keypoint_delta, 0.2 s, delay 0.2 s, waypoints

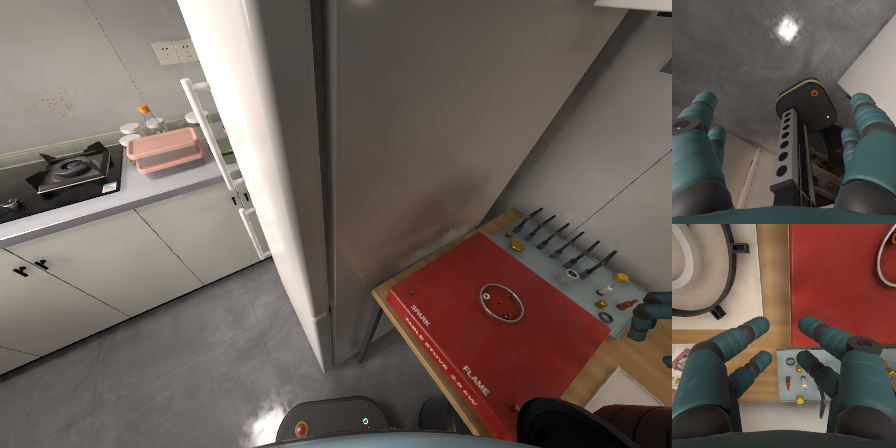R 490 371 97, 0 100 0, -50 0 87, 24, tips 19 -20 131, 19 20 131, -19 20 131, -19 -20 131. L -467 259 -18, -6 100 -5, 47 7 88, 112, tips 19 66 131, 19 -66 131, -19 -66 131, -19 66 131. Base. Head -5 48. Camera 1392, 0 74 67, 100 0 0

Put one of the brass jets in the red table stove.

R500500499497499505501499496t500500500i500500500m500500500r500500500 L500500499 B533502614
